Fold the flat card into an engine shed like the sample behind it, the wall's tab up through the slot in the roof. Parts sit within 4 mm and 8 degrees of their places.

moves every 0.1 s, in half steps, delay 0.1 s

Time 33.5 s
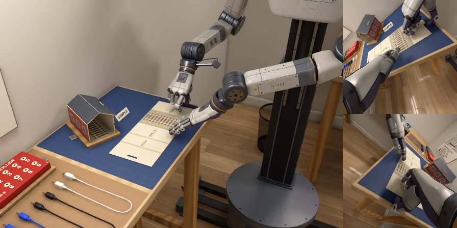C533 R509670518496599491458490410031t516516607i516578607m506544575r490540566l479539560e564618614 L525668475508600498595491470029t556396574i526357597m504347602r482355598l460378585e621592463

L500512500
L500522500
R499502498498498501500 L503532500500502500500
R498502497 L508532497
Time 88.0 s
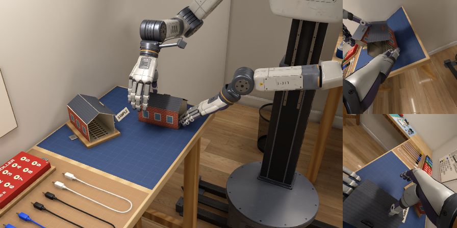C533 R481643492500600500471500404096t515486622i521606624m504607625r488607622l472603603e515611589 L532672493503600498597497475029t556396574i527357596m504347602r482355597l460377585e630604467

Rt500503501
R497506500 Lm501512512
R497498500t500505502
R497490500t500505502
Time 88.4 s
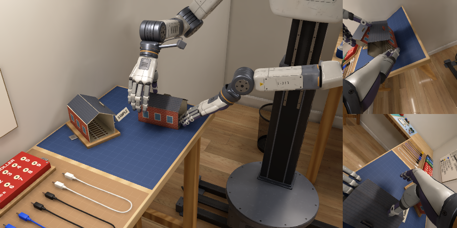C533 R481643492500600501471501404096t515486622i521606624m504607625r488607622l472603603e515611589 L532672493503600498597496475029t556396574i527357596m504346601r482355597l460377585e630604467

R499484498
R499486498
Rt500499500
hold
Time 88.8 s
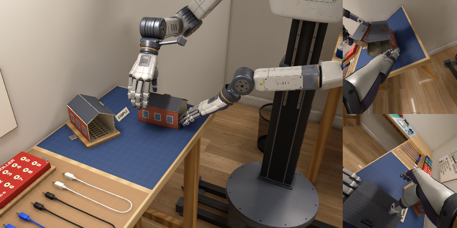C533 R481640492500600500471500404096t515489624i521606624m504607625r488607622l472603603e514610590 L532672493503600498597497475029t556396574i527357596m504346601r482355597l460377585e630604466

Rt500498499
Rt500499500 Lm501513513
hold
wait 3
R496510501
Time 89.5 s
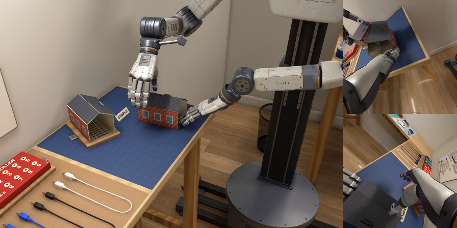C533 R481640492500600500471500404096t515488623i521606624m504607625r488607622l472603603e514610590 L532672493503600498597497475029t556396574i527357596m504347602r482355597l460377585e630604466

R497516502
R498518501
R499514498
R496512498e509508498
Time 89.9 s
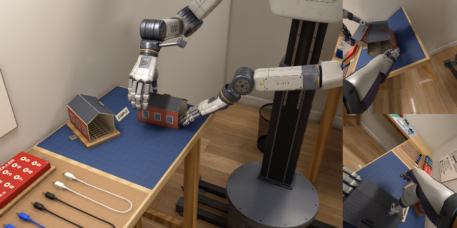C533 R481643492500600500471500404096t515487623i521606624m504607625r488607622l472603603e515611590 L532672493503600498597497475029t556396574i527357596m504347602r482355597l460377585e630604466

R497510500
R497510500
Rt500502501 Lm501513512
R497506500
R497500500t500503501
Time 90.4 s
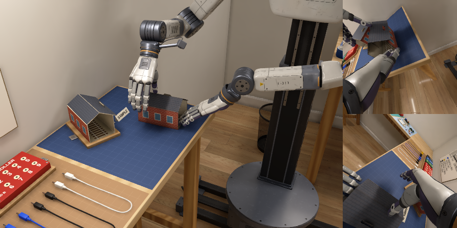C533 R481643492500600500471500404096t515486622i521606624m504607625r488607622l472603603e516611589 L532672493503600498597497475029t556396574i527357596m504347602r482355597l460377585e630604466

R497492500
R497486500t500503501
R497488500t500501500
hold
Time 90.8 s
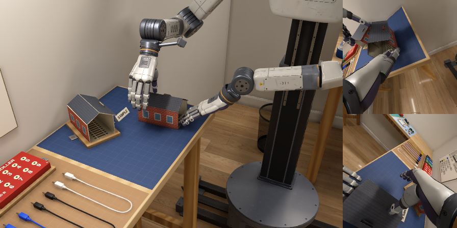C533 R481641492500600500471500404096t515489623i521606624m504607625r488607622l472603603e515611590 L532672493503600498597497475029t556396574i527357596m504347602r482355597l460377585e630604466

Rt500499500 Lm502512512
hold
Rt500499500
hold
Lm501512512
hold
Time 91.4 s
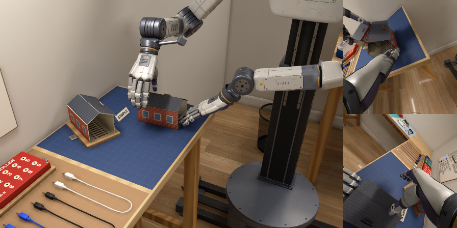C533 R481641492500600500471500404096t515488623i521606624m504607625r488607622l472603603e515611590 L532672493503600498597497475029t556396574i527357596m505346602r482355597l460377585e630604466

R499504498
R499510498 L506516498
R496514498
R496516498 L506516498
R497516500 Lm501513512
